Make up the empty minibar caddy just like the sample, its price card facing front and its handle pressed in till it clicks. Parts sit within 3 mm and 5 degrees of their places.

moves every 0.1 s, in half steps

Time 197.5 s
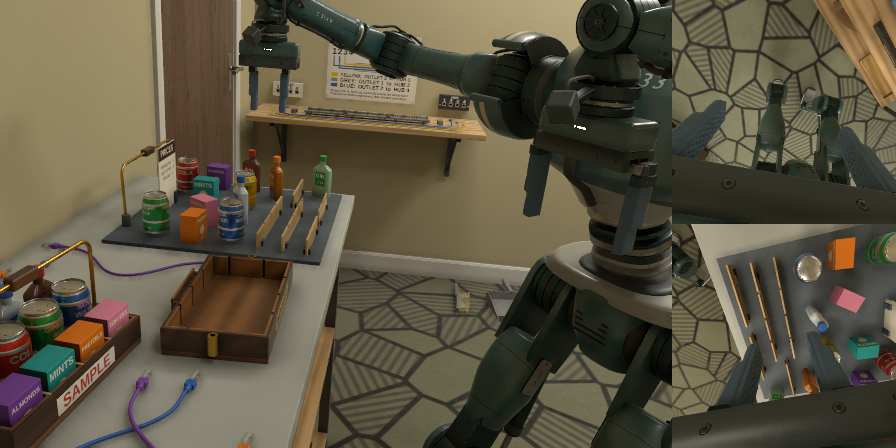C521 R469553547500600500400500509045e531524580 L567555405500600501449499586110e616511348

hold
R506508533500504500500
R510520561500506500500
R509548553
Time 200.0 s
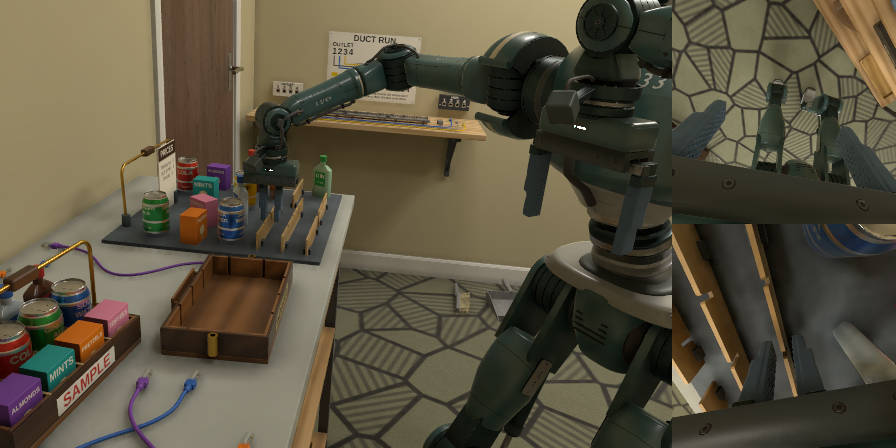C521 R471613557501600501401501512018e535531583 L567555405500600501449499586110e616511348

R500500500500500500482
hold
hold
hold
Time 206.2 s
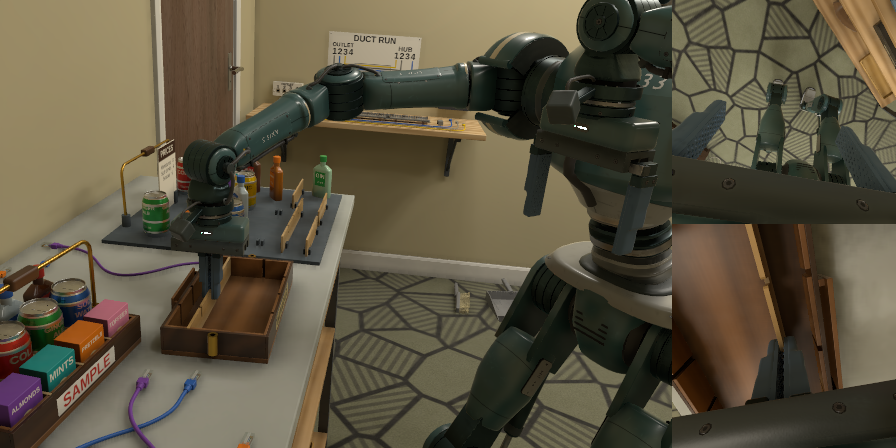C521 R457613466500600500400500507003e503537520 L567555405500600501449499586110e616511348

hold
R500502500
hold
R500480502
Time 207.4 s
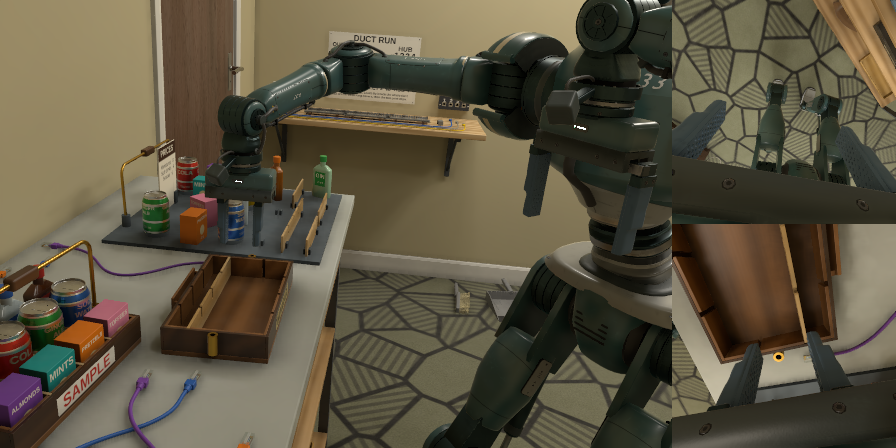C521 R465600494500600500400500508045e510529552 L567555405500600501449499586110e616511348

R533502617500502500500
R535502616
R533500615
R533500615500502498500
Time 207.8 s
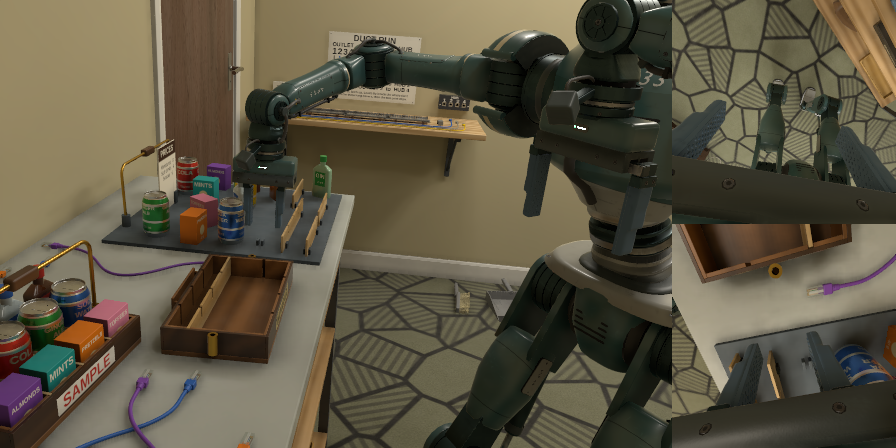C521 R472601518500600500400500509045e523529572 L567555405500600501449499586110e616511348

R533500615
R533502615502502500500
R533502615502502500500
R530502605500502500500e574508545
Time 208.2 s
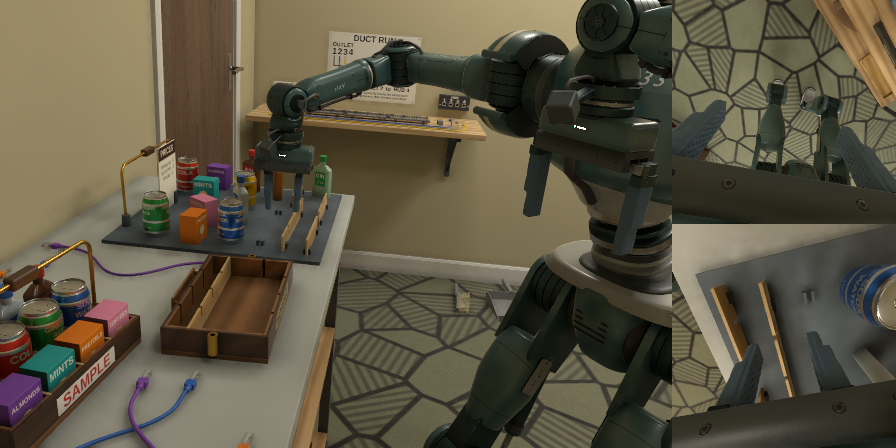C521 R480601542500600500401500511045e539529585 L567555405500600501449499586110e616511348

R526500587e563510532
R518500558e541508521
R507500525
R501500506
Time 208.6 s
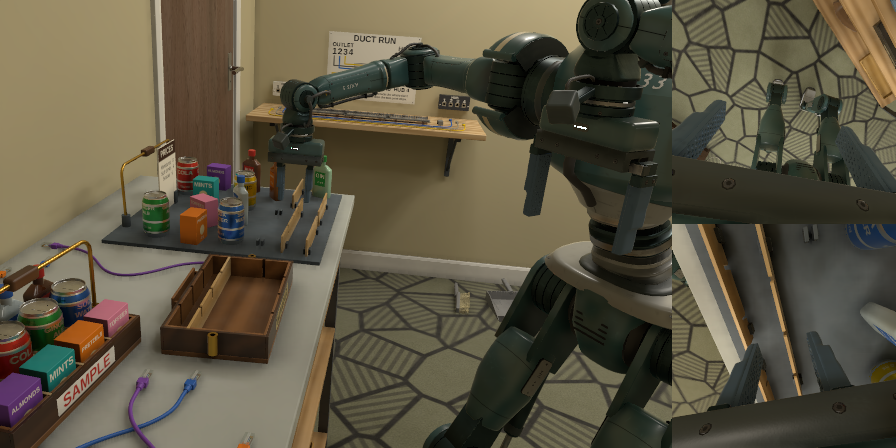C521 R484601555500600499401500511045e548530591 L567555405500600501449499586110e616511348

hold
hold
R498530502502502500473
R499558504504502497500
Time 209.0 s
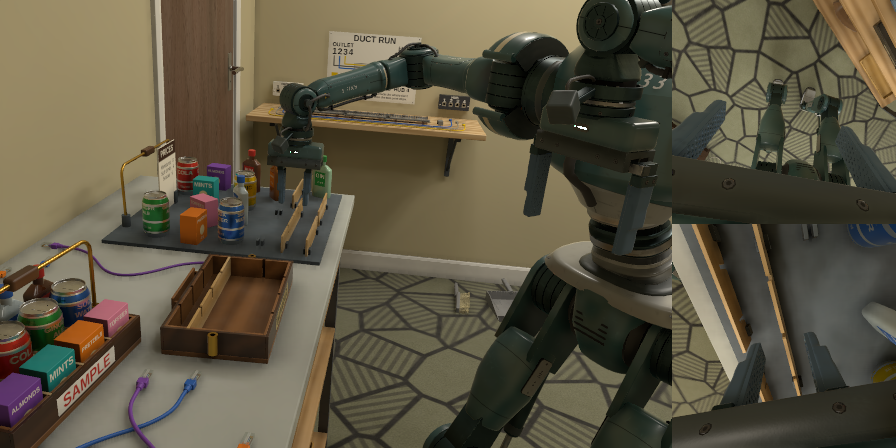C521 R484604556500600501401500512035e548530590 L567555405500600501449499586110e616511348

R501566504
R500552500
R500528500
R500510500
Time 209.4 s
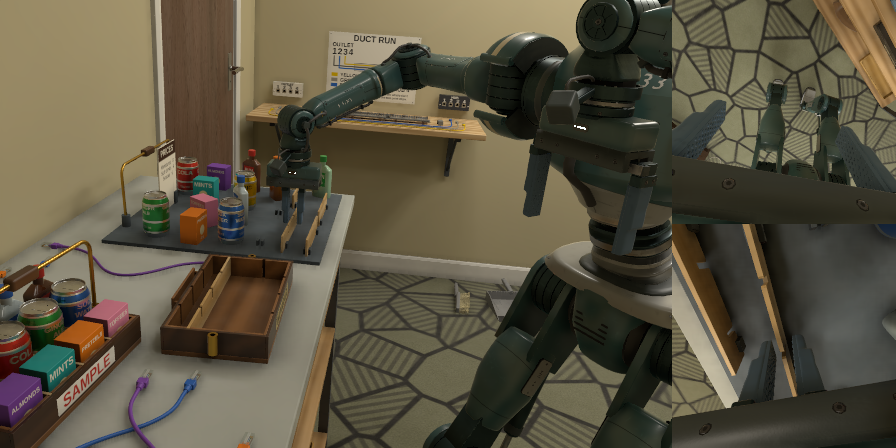C521 R484613556501600501401501512018e544530588 L567555405500600501449499586110e616511348

hold
R500500500500500500482
hold
hold
hold
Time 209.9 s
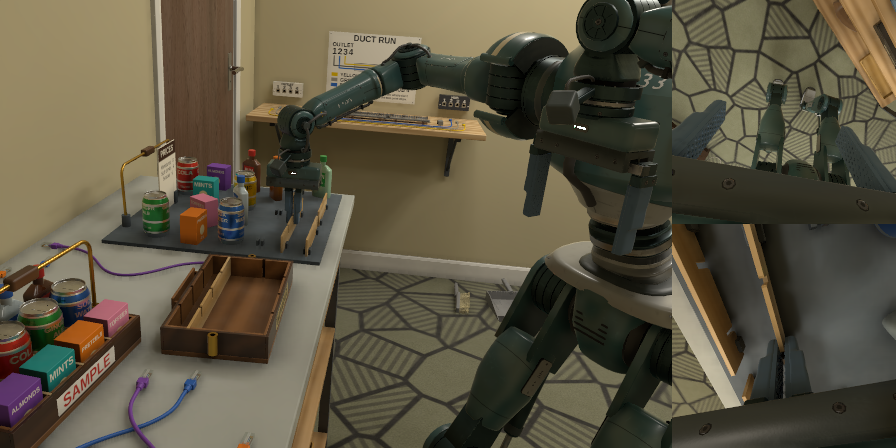C521 R484613556501600501401501512004e544530588 L567555405500600501449499586110e616511348

hold
hold
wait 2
R500482498
R500464498
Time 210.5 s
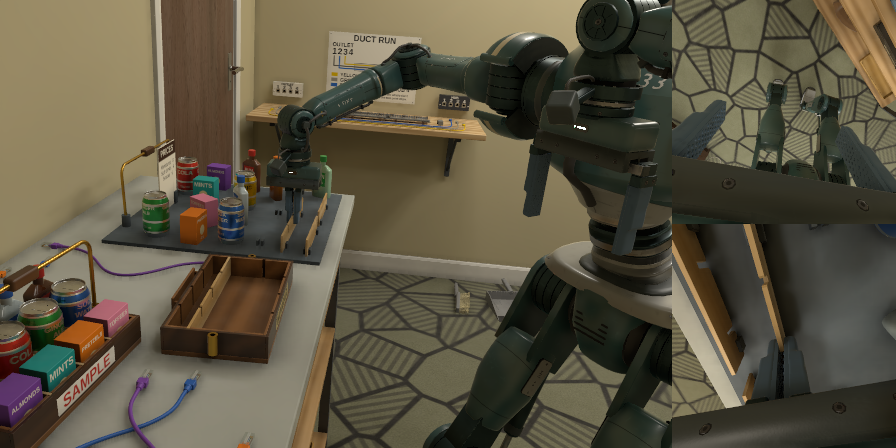C521 R484612556501600501401501512003e544530589 L567555405500600501449499586110e616511348

R500446500
R499440496
R497444460
R492456420500498500500
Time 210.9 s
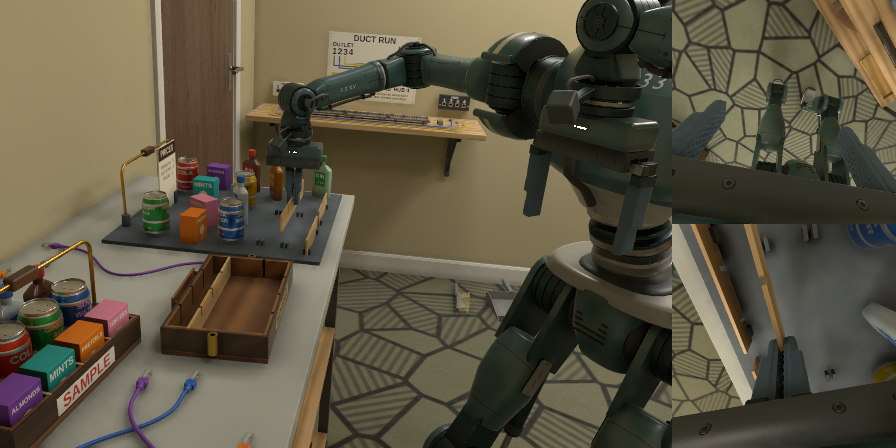C521 R483601553501600501401501512003e546530589 L567555405500600501449499586110e616511348

R488476391
R484492381
R486500377498498500500
R486500375e425490437 Le500500500
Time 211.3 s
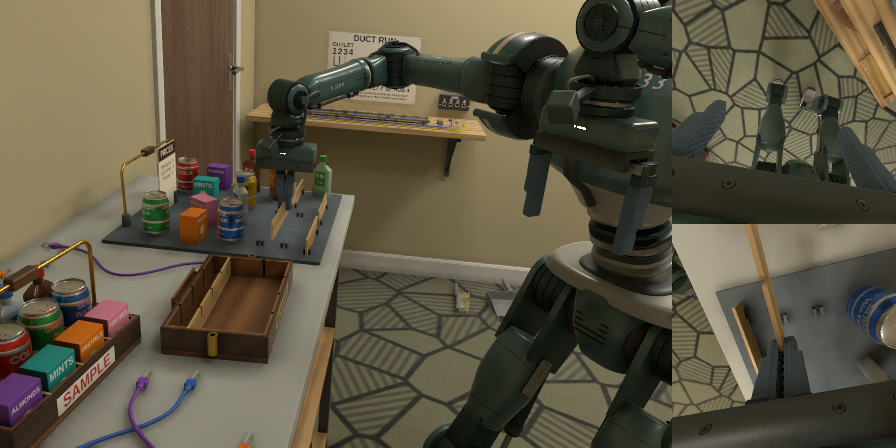C521 R480598529501600501401501511003e532530581 L567555405500600501449499586110e616511348

R486500377
R484496377
R486500377498498500500
R486500377
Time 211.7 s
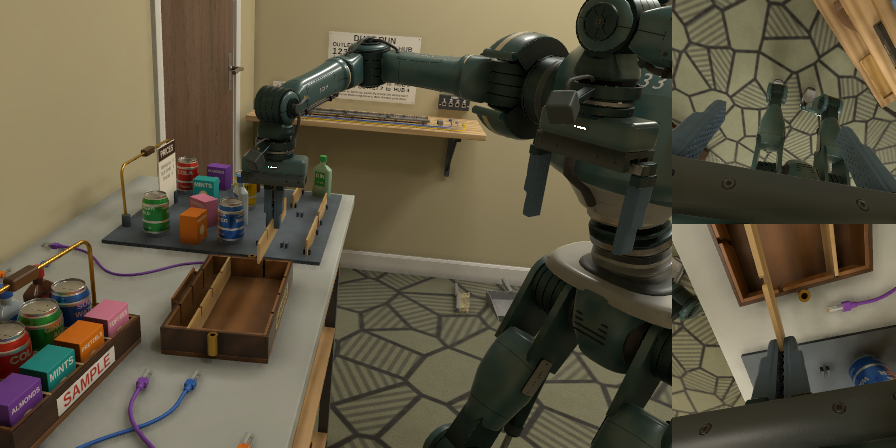C521 R477598503501600501401500510003e517528564 L567555405500600501449499586110e616511348

R486500379498498502500
R486498377
R486498377500498502500
R487502383e468500391
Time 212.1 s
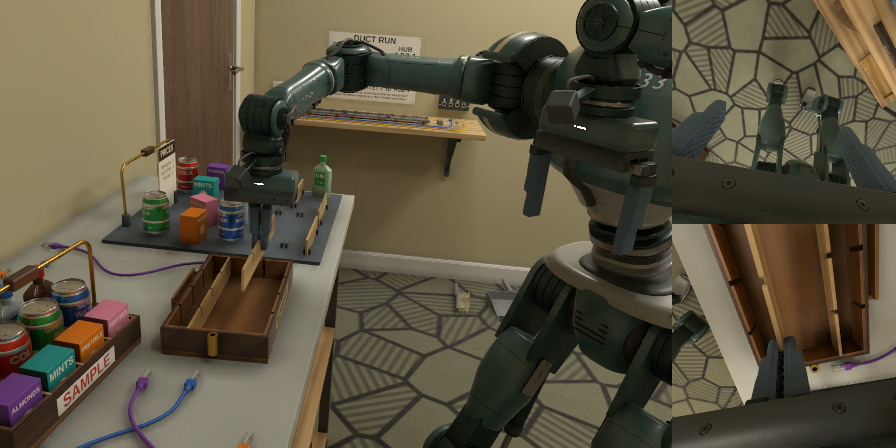C521 R474598478500600500400500509003e506528543 L567555405500600501449499586110e616511348

R489520413498498500500e479504416
R493534448
R497528478
hold
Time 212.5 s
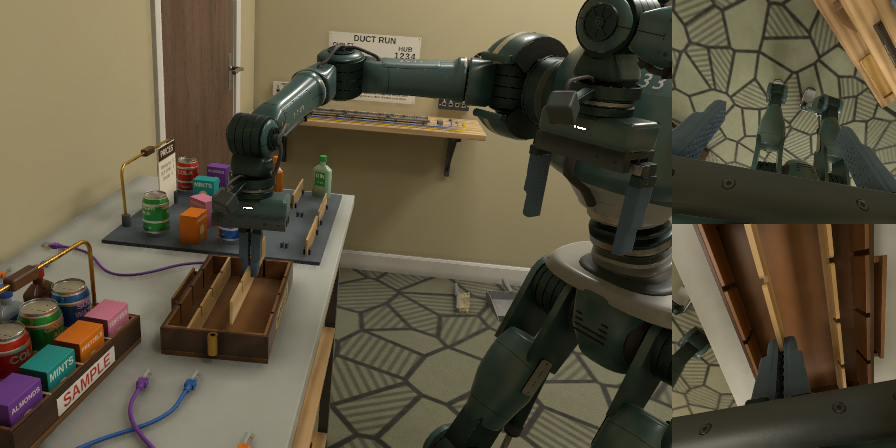C521 R472603464500600500400500508003e503530530 L567555405500600501450499586110e616511348

hold
hold
hold
R500498502496500501500
R501496504492498501500
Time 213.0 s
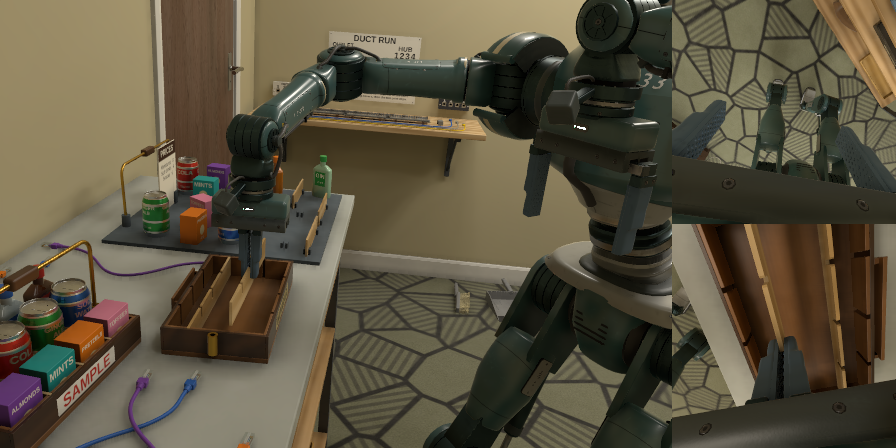C521 R472603464500600499400500508003e503530531 L567555405500600501449499586110e616511348

R501502504
R500508502
R500510498
R500508500
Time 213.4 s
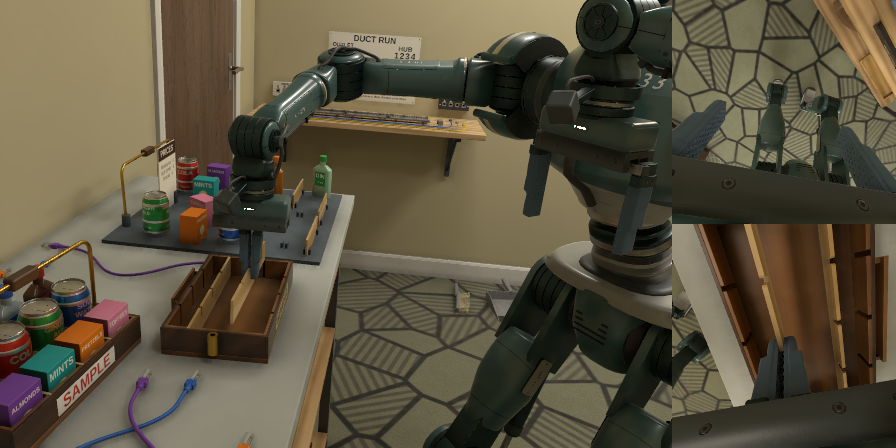C521 R472604465499600496400500507003e504531533 L567555405500600501449499586110e616511348

R501506504
R501504506
R501504504
R500506502502500500500
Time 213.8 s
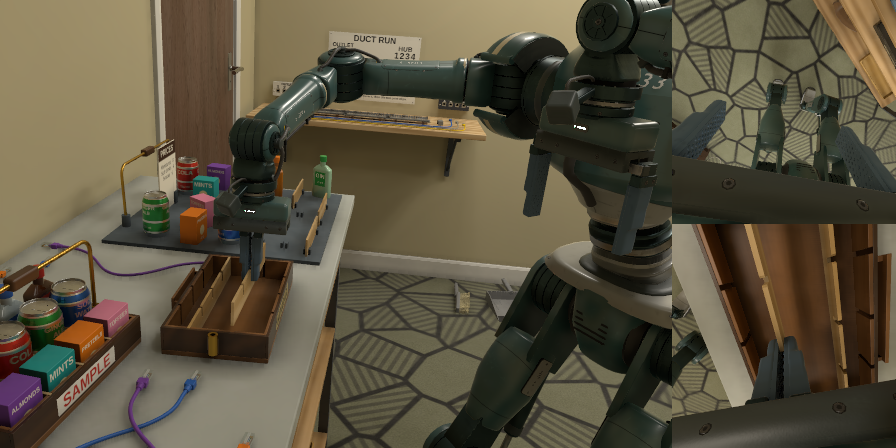C521 R472604465499600496400499507003e504531533 L567555405500600501449499586110e616511348

R500508500504500499500
R500508500506500499500
R500510498506500499500
R500512498506500499500
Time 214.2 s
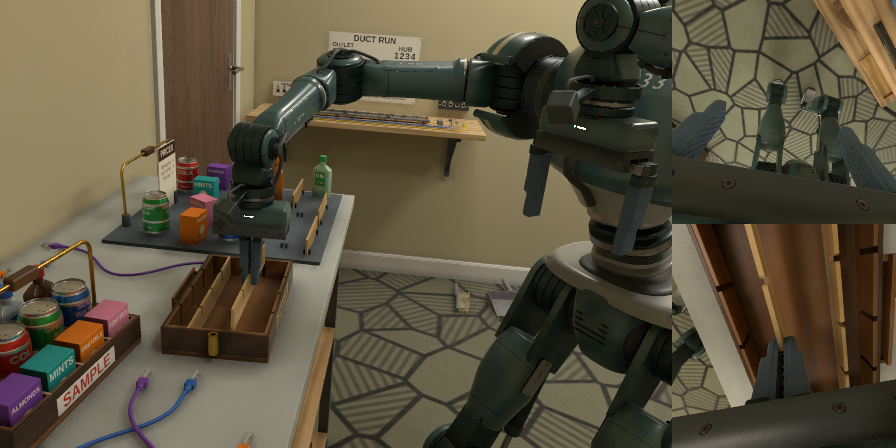C521 R472606465500600500400500507003e503532531 L567555405500600501449499586110e616511348

R500516498
R500518498
R500520498
R498520498
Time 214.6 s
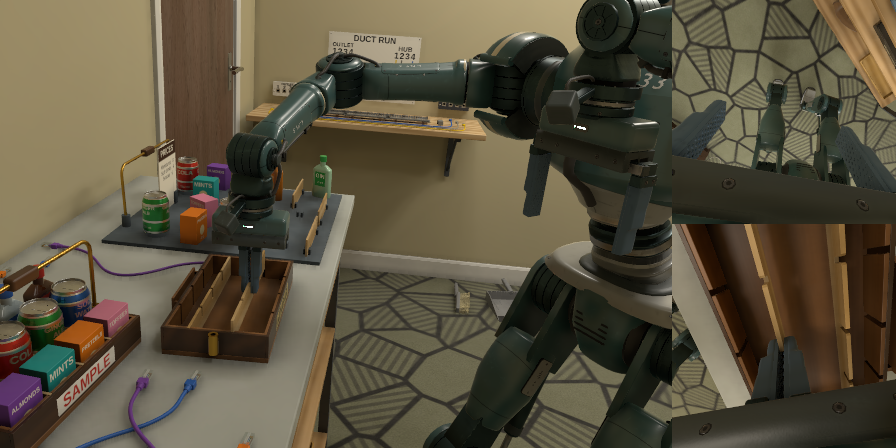C521 R472610465500600501400500507003e503533529 L567555405500600501449499586110e616511348

R500522500
R500520500
R500512500
hold
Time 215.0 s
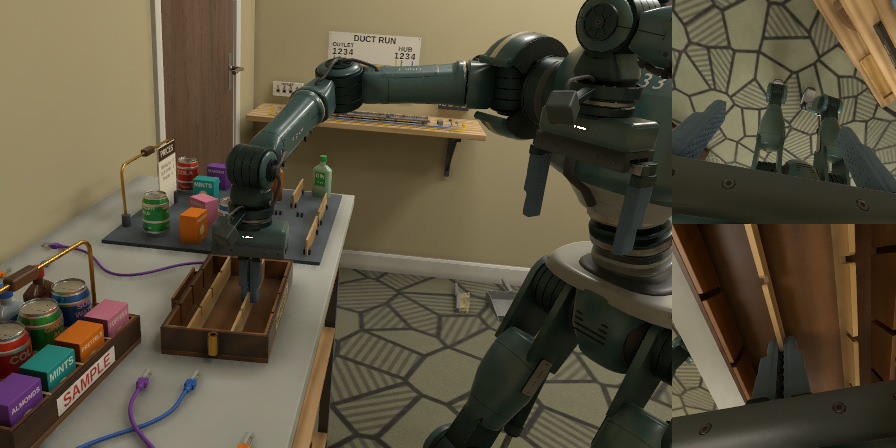C521 R472614465500600501400500507003e503535528 L567555405500600501449499586110e616511348

hold
hold
hold
hold
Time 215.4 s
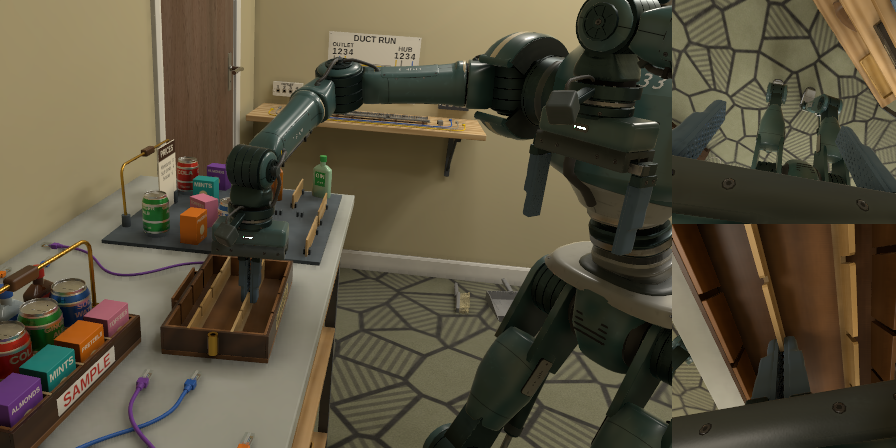C521 R472614465500600501400500507003e503535528 L567555405500600501449499586110e616511348

hold
R500500500500500500510
hold
hold
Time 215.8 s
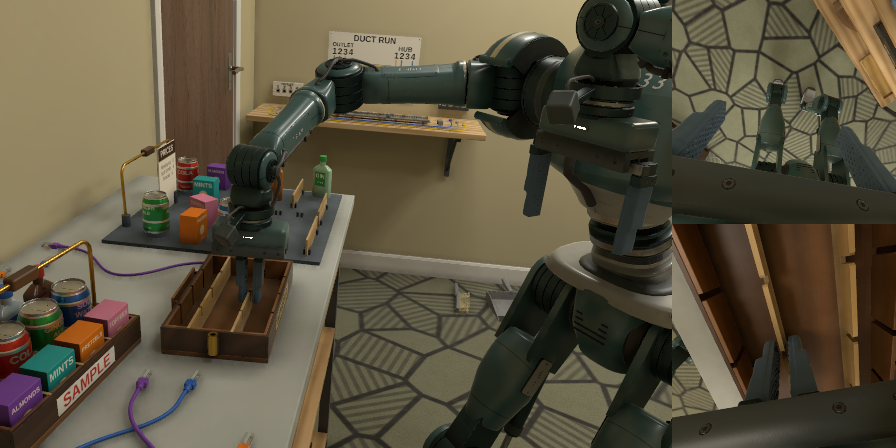C521 R472614465500600501400500507013e503535528 L567555405500600501449499586110e616511348

hold
R500492500
R500464502
R503438510500502500532
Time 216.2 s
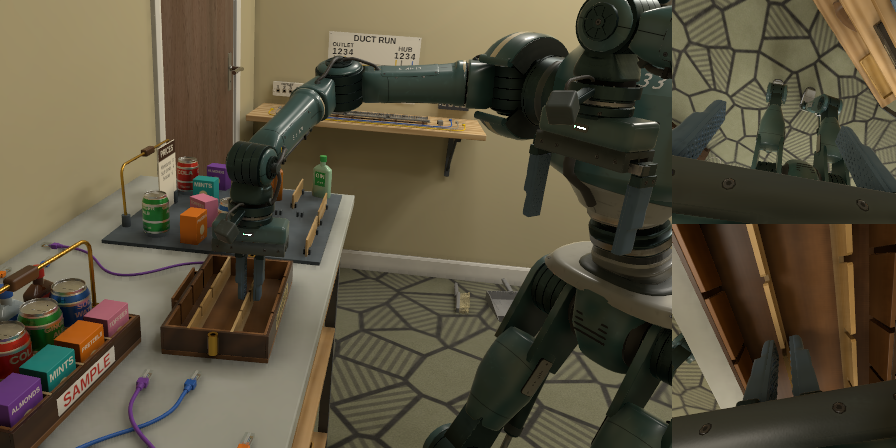C521 R472611465500600501400500507013e503534529 L567555405500600501449499586110e616511348

R513436541
R524454576
R531476601500502500500
R535492610
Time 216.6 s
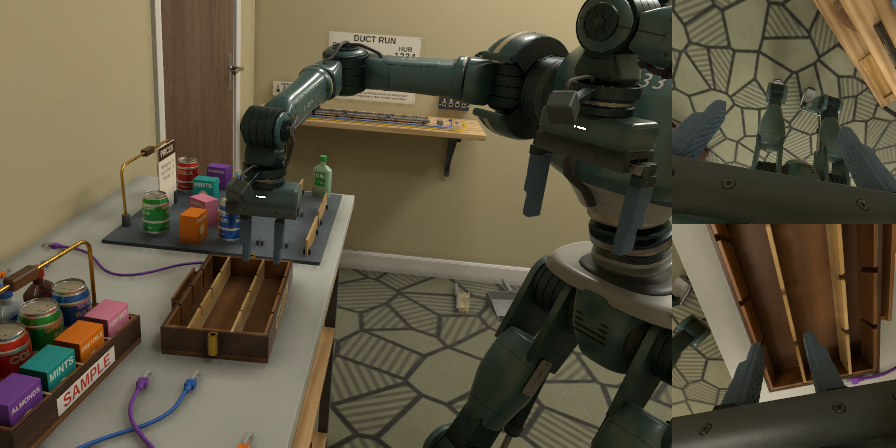C521 R476601478499600501400499508043e507529544 L567555405500600501449499586110e616511348

R537502612500502498500
R535502610
R535502610500502500500
R535500610500502500500
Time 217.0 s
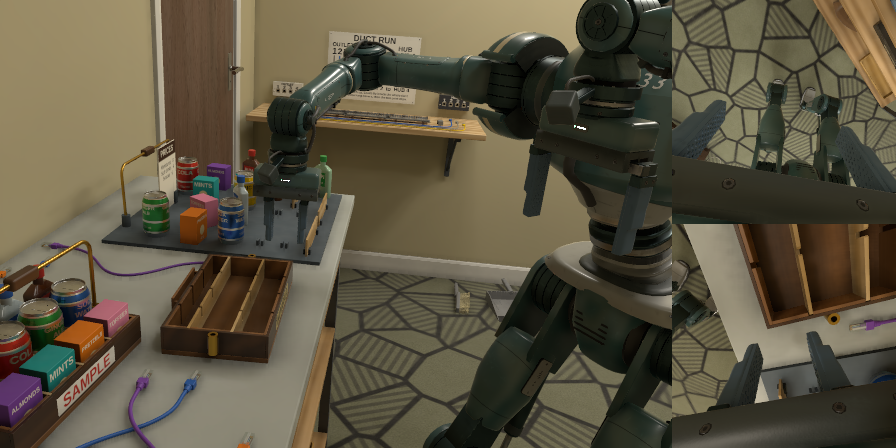C521 R484601501500600500400499510045e518529566 L567555405500600501449499586110e616511348

R537500610
R534502604500502498500
R528502589
R521500568500502500500
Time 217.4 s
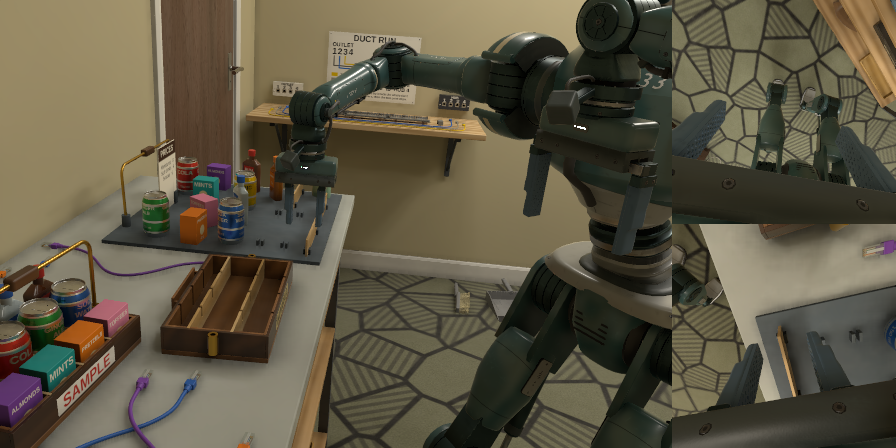C521 R491601523500600500401500511045e534530582 L567555405500600501449499586110e616511348

R513500537
hold
hold
R498506500502500500473
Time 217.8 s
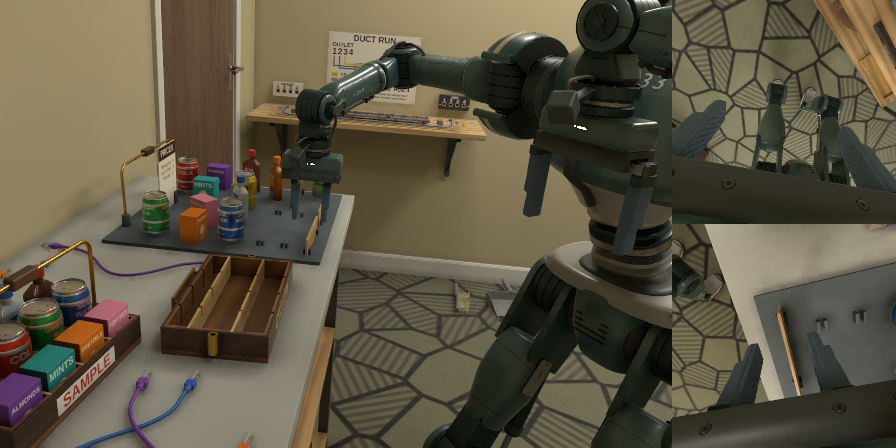C521 R493601527500600500401500511045e538530585 L567555405500600501449499586110e616511348

R500530502502500498500
R502554502502502498500
R500560500
R500552500
